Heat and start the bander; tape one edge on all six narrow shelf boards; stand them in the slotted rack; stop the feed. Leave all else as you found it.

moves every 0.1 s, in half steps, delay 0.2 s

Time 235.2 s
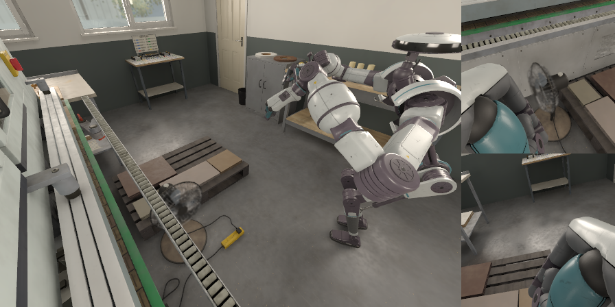C537 R589606594438574475465502594000t530554600i526560654m509554593e715607654 L542605472488587548586485549000t530445600i526440653m509445593e602600362

B556460475
B558459474
B559459473
B560458472
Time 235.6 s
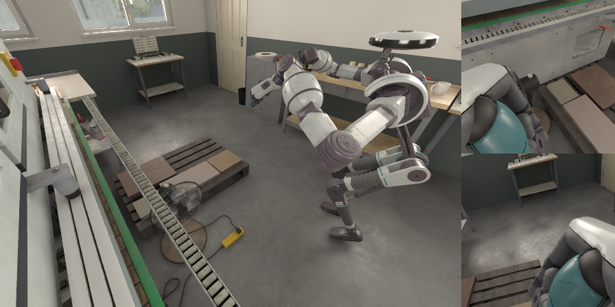C537 R585606628436574479471502596000t530554600i526560654m509554593e714607680 L529605510492587549589485542000t530445600i526440653m509445593e580600397

B560457473
B561457473
B561457472
B561457472
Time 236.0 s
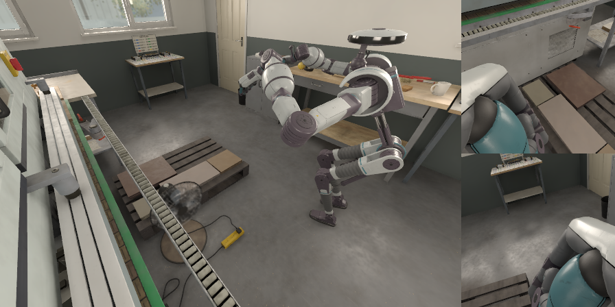C537 R582607666435574484479502598000t530554600i526560654m509554593e715607707 L518605553496587549592485535000t530445600i526440653m509445593e560600436

B560457473
B559458474
B557459474
B555461475
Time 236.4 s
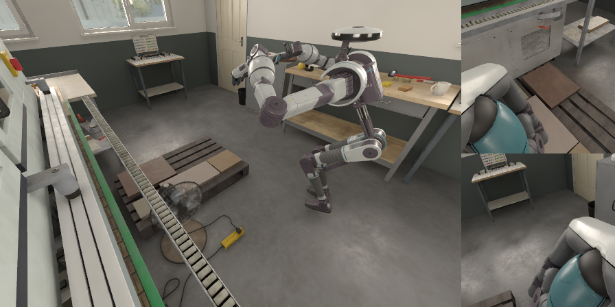C537 R583607705434574489487502599000t530554600i526560654m509554593e719607735 L510605597500587549595485528000t530445600i526440653m509445593e542600477

B553463476
B551464477
B549466478
B545468479
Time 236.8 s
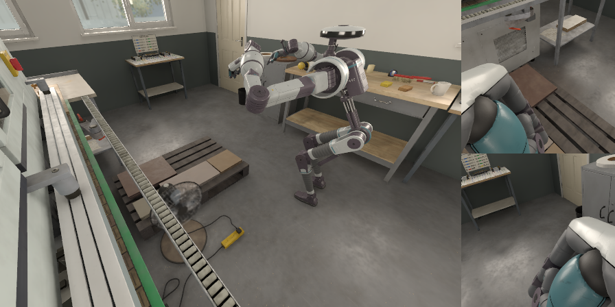C537 R586607740433574494494502600000t530554600i526560654m509554593e724607760 L506605637503587549597485521000t530445600i526440653m509445593e530600515

B542471481
B538473482
B535476484
B531479486
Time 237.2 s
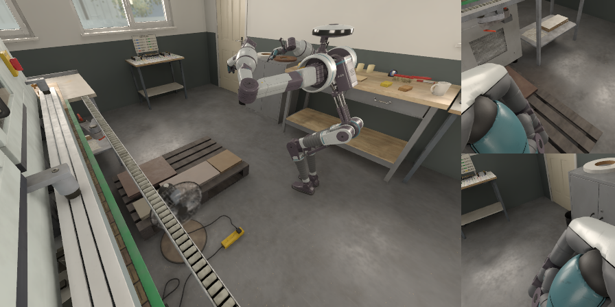C537 R591607768433574498500503600000t530554600i526560654m509554593e730607779 L505605670506587549598485515000t530445600i526440653m509445593e521600545

B527482489
B522485490
B517488492
B513491494
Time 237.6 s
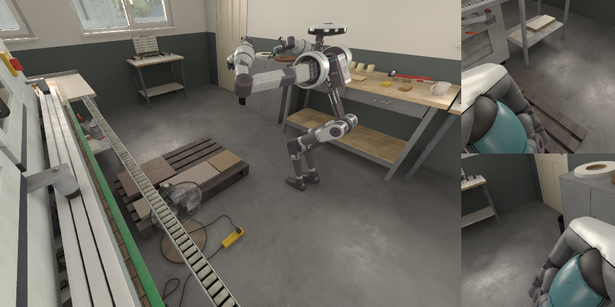C537 R595607787433574500504503600000t530554600i526560654m509554593e734607791 L505605692508587549598485512000t530445600i526440653m509445593e517600565

B509494496
hold
hold
hold
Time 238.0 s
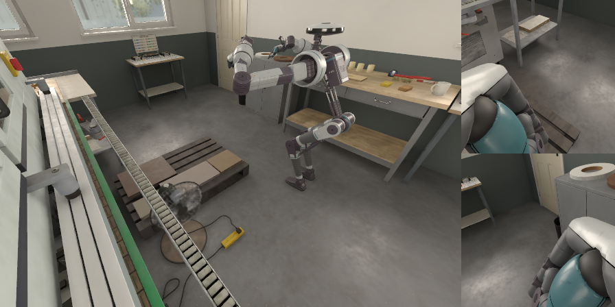C537 R597607794433574502505503600000t530554600i526560654m509554593e735607795 L505605701509587549598485510000t530445600i526440653m509445593e516600572

hold
hold
hold
hold
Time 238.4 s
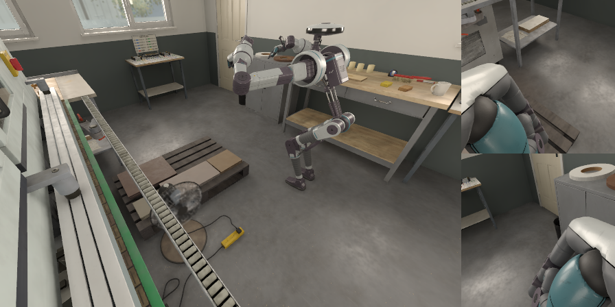C537 R597606793433574502505502600000t530554600i526560654m509554593e735607795 L505605700508587549598485510000t530445600i526440653m509445593e516600571

hold
hold
hold
B501500500
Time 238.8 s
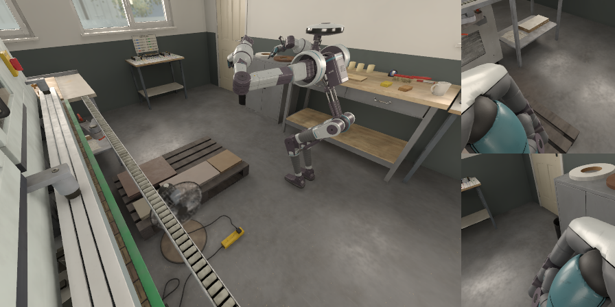C537 R597607794433574502505502600000t530554600i526560654m509554593e735607795 L505605700509587549598485510000t530445600i526440653m509445593e516600572

B504500500
B507500500
B511500500
B515500500
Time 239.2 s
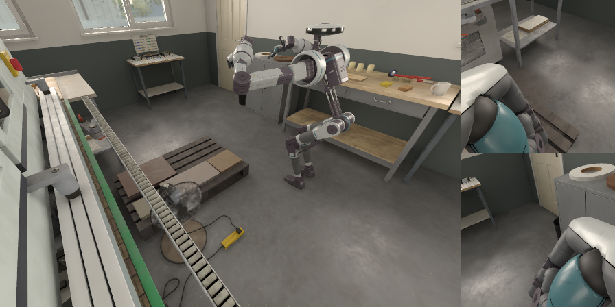C537 R597606794433574502505502600000t530554600i526560654m509554593e734607796 L505605701508587549598485510000t530445600i526440653m509445593e515600573

B519500500
B523500500
B526500500
B529501500
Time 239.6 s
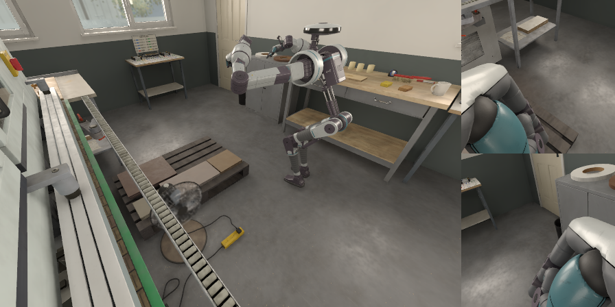C537 R592607799433574502505502600000t530554600i526560654m509554593e729607801 L500605706508587549598485510000t530445600i526440653m509445593e510600578

B533501500
B536500500
B539500500
B543500500
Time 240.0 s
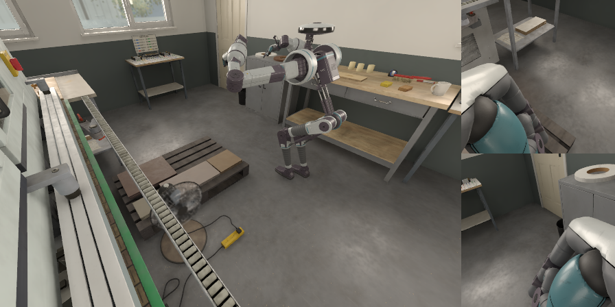C537 R584606808433574502505502600000t530554600i526560654m509554593e721607811 L492605715508587549598485510000t530445600i526440653m509445593e501600588

B546500500
B549500500
B552501500
B554501499
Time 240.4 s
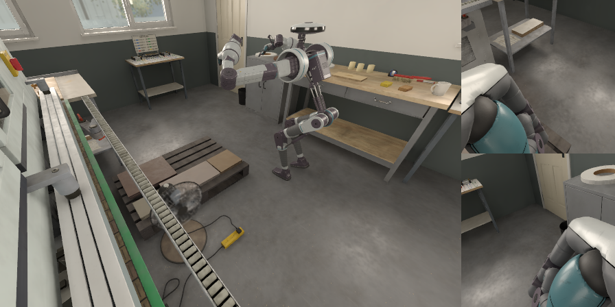C537 R572607822433574502505502600000t530554600i526560654m509554593e708607825 L480605729508587549598485510000t530445600i526440653m509445593e489600602

B557501499
B560500500
B562500500
B564500500
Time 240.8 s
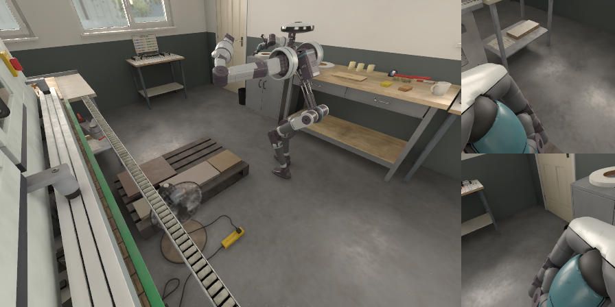C537 R557606839433574502506502600000t530554600i526560654m509554593e693607843 L465605746509587549598485510000t530445600i526440653m509445593e473600620

B567501500
B569501500
B570501500
B572500500
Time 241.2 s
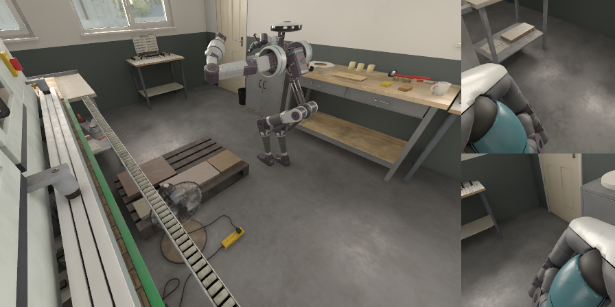C537 R539606860433574502506502600000t530554600i526560654m509554593e675607864 L447605767508587549598485510000t530445600i526440653m509445593e455600641

B574500500
B575501500
B576501500
B578501500
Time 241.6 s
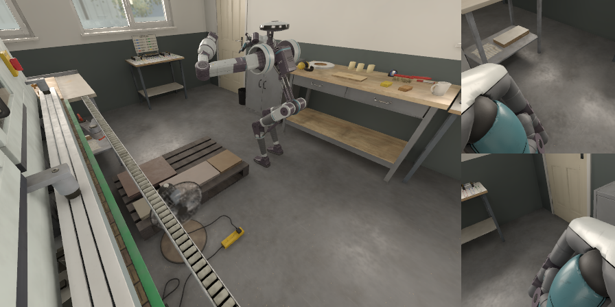C537 R520607882433574502506502600000t530554600i526560654m509554593e655607886 L428605789509587549598485510000t530445600i526440653m509445593e435600663

B579500500
B579500499
B580500499
B580501500
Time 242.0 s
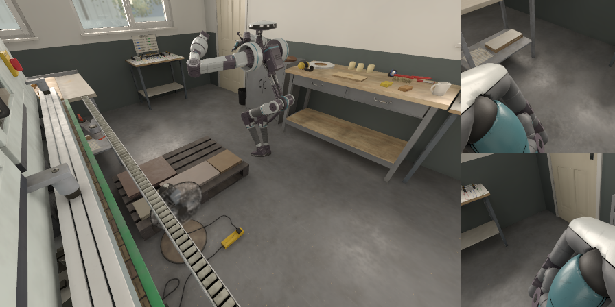C537 R495607910433574502506502600000t530554600i526560654m509554593e634607911 L403605817509587549598485510000t530445600i526440653m509445593e414600688

B581501500
B581501500
B581501500
B580501500
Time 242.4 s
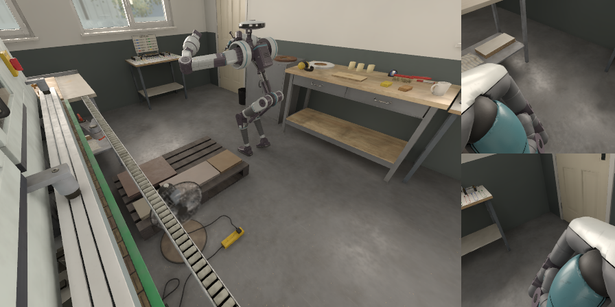C537 R476607932433574502506502600000t530554600i526560654m509554593e612607936 L384605839509587549598485510000t530445600i526440653m509445593e392600713

B579500500
B579500500
B578501500
B577501499
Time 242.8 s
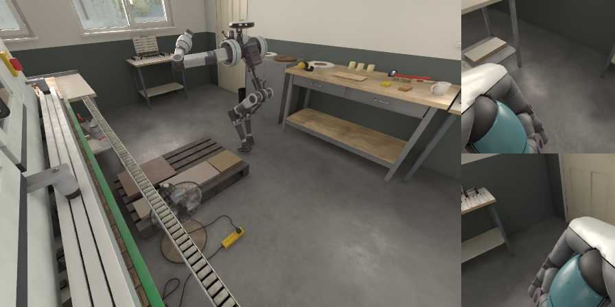C537 R454607957433574502506502600000t530554600i526560654m509554593e590607961 L362605864509587549598485510000t530445600i526440653m509445593e370600738

B576501500
B575500500
B574500500
B572501500
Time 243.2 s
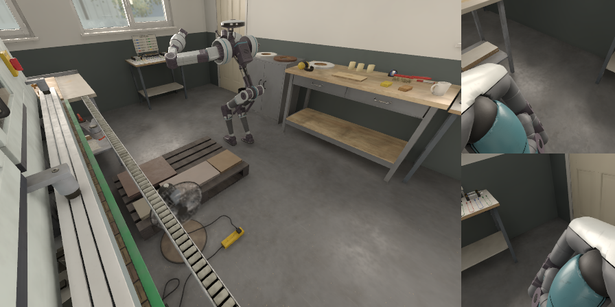C537 R433607981433574502506502600000t530554600i526560654m509554593e569607985 L341605888509587549598485510000t530445600i526440653m509445593e349600762

B570501500
B568501500
B566500500
B564500500
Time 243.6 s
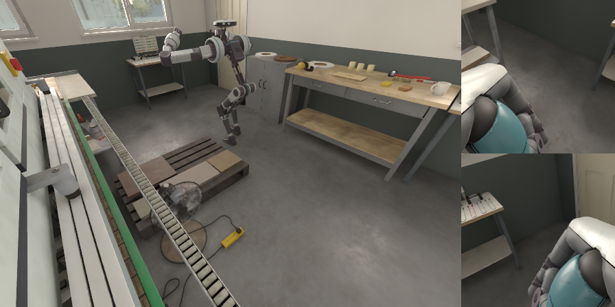C537 R414607999433574502506502600000t530554600i526560654m509554593e550607999 L322605911509587549598485510000t530445600i526440653m509445593e330600784

B562500499
B560501499
B557501500
B554501500
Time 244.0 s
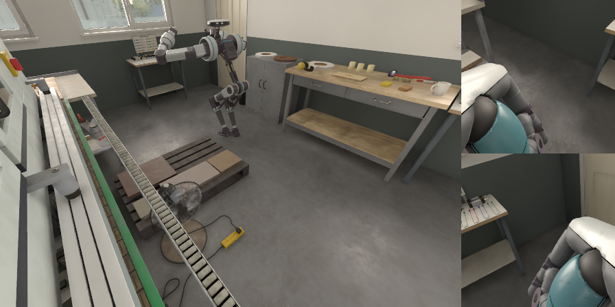C537 R397607999433574502506502600000t530554600i526560654m509554593e533607999 L305605931509587549598485509000t530445600i526440653m509445593e313600804

B551500500
B548500500
B545500500
B542500500
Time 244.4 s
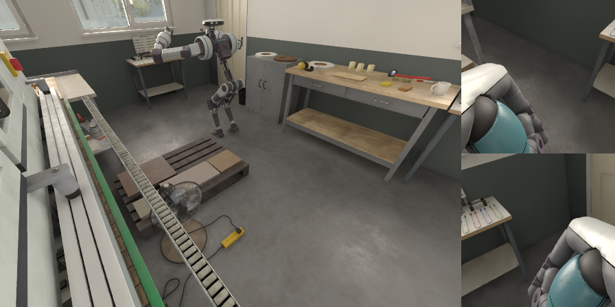C537 R382607999433574502506502600000t530554600i526560654m509554593e519607999 L290605948509587549598485509000t530445600i526440653m509445593e299600820

B539500500
B535501500
B532501500
B529500500
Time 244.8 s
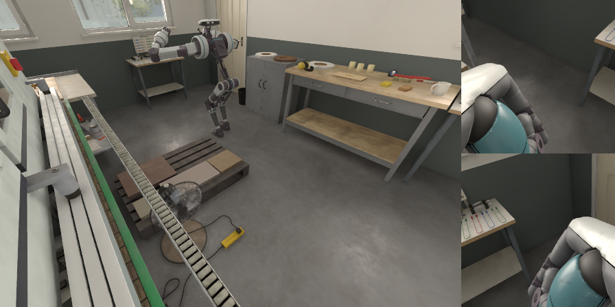C537 R371607999433574502506502600000t530554600i526560654m509554593e508607999 L279605961509587549598485509000t530445600i526440653m509445593e288600833

B525500500
B521500500
B518500500
B515500500
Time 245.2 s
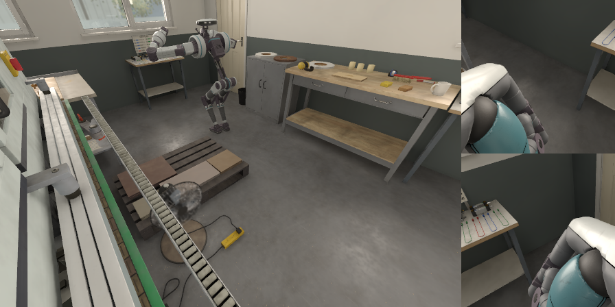C537 R363607999433574502506503600000t530554600i526560654m509554593e501607999 L271605969509587549598485509000t530445600i526440653m509445593e281600841

B511500500
B507500500
hold
hold
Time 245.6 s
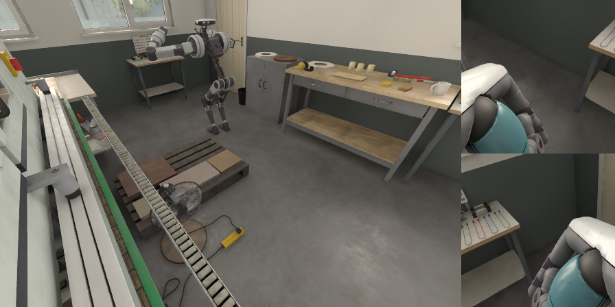C537 R360607999433574502506502600000t530554600i526560654m509554593e498607999 L267605974509587549598485509000t530445600i526440653m509445593e277600845

hold
hold
hold
hold
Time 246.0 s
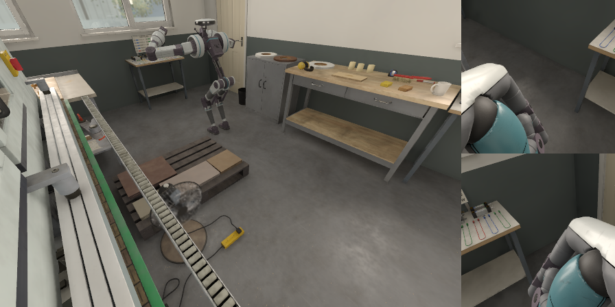C537 R360606999433574502506502600000t530554600i526560654m509554593e498607999 L268605973509587549598485509000t530445600i526440653m509445593e277600845

B502500502
B505501505
B511502510
B516503514
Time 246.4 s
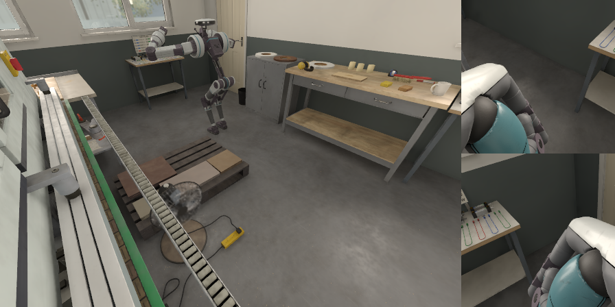C537 R359607999433574502506502600000t530554600i526560654m509554593e496607999 L267605973509587549598485510000t530445600i526440653m509445593e277600844

B521504519
B526505524
B531506528
B536507532
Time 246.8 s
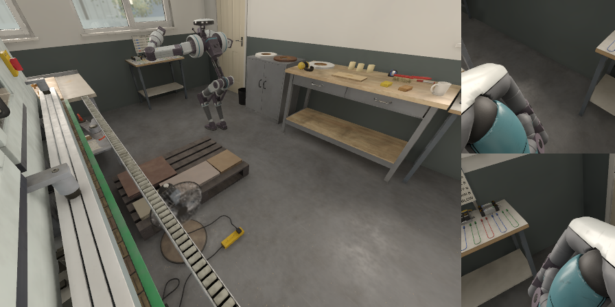C537 R346607999433574499501502600000t530554600i526560654m509554593e481608999 L258605970506587549598485514000t530445600i526440653m509445593e274600841

B540508536
B544509540
B548510544
B552511547
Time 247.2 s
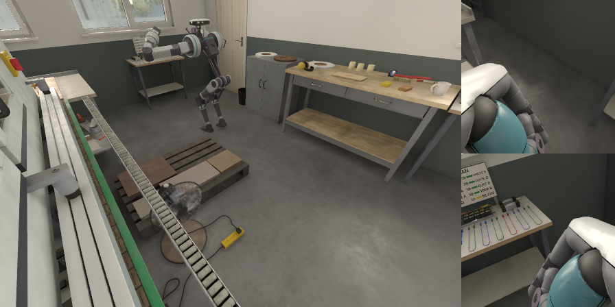C537 R318607999433574493491502600000t530554600i526560654m509554593e450607999 L240605961501587550596485524000t530445600i526440653m509445593e268600834

B555512551
B558513554
B562514557
B565515559
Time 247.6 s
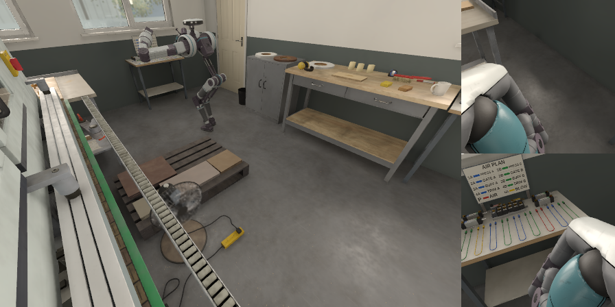C537 R278607999435574483478502597000t530554600i526560654m509554593e404607999 L216605945495587549592485537000t530445600i526440653m509445593e260600822

B567516562
B569516564
B572517566
B574517567
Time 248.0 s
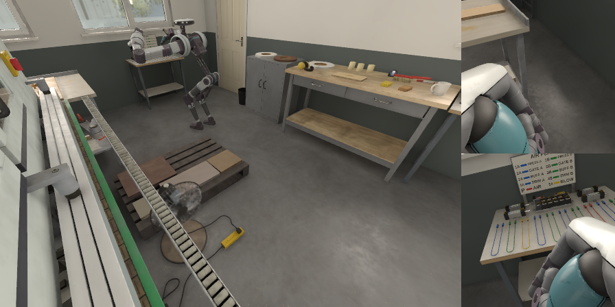C537 R230607999439574472461503592000t530554600i526560654m509554593e346607999 L188605920486587548584485552000t530445600i526440653m509445593e254600807

B575518568
B575518569
B576518570
B576518571
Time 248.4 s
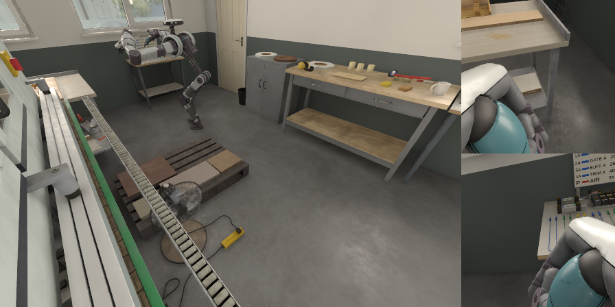C537 R180607999446574461444503583000t530554600i526560654m509554593e282607999 L163605888477587544572485567000t530445600i526440653m509445593e249600789

B577518571
B576518570
B576518570
B575518569
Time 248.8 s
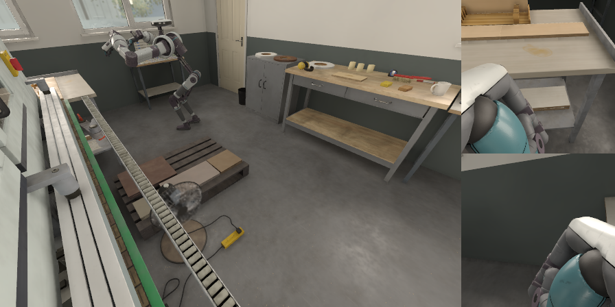C537 R135607980455574451428503570000t530554600i526560654m509554593e217607999 L145605849469587539557485581000t530445600i526440653m509445593e249600770

B574517568
B572517566
B570516564
B567516562
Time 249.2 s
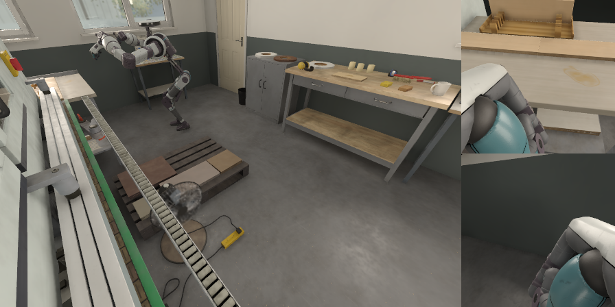C537 R099607934465574443416503554000t530554600i526560654m509554593e160607999 L134605808462587532540485590000t530445600i526440653m509445593e252600751

B565515560
B562514557
B559513554
B556512551
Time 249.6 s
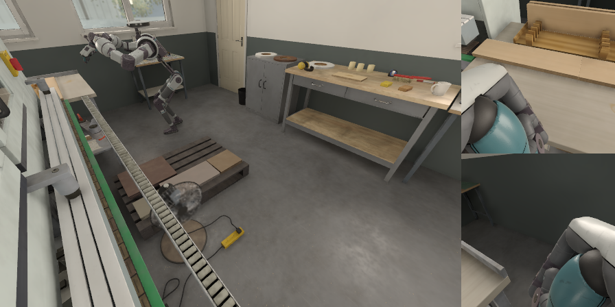C537 R075607889476574438408503538000t530554600i526560654m509554593e116607999 L132605771457587524524485596000t530445600i526440653m509445593e258600736

B553511548
B549510545
B545509541
B540509537
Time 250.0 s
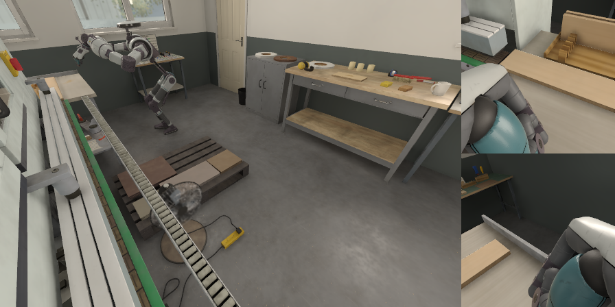C537 R062607849485574435403503525000t530554600i526560654m509554593e084607980 L135605740454587518509485598000t530445600i526440653m509445593e265600725

B536508533
B532506529
B527505525
B522504520
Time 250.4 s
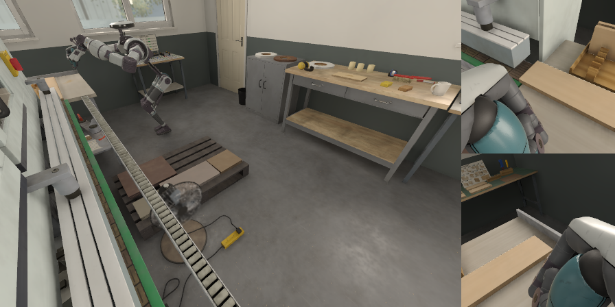C537 R056607819492574434401502514000t530554600i526560654m509554593e066607954 L140605719452587513499485599000t530445600i526440653m509445593e270600717

B517503515
B512502511
B507501507
hold
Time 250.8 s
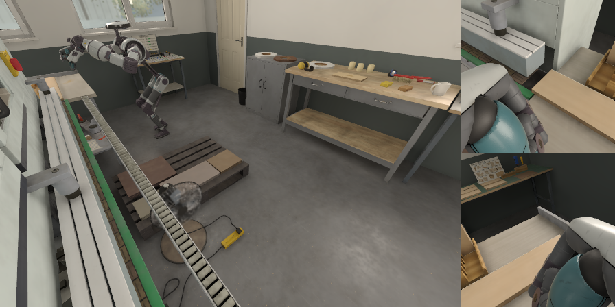C537 R054607803496574433400502509000t530554600i526560654m509554593e057607940 L144605708452587511494485599000t530445600i526440653m509445593e273600714

hold
hold
hold
hold
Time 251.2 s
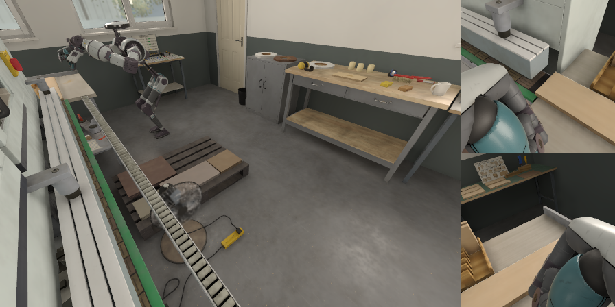C537 R054607801496574433400502508000t530554600i526560654m509554593e057607939 L144605707451587510493485599000t530445600i526440653m509445593e274600714

R481512482505500505500 L492506509500500502500
R460522464512502510500 L484510521497500504500
R441534447518502515500 L479514527495500503500
R430542436521502518500e488504431 L477516524495500503500
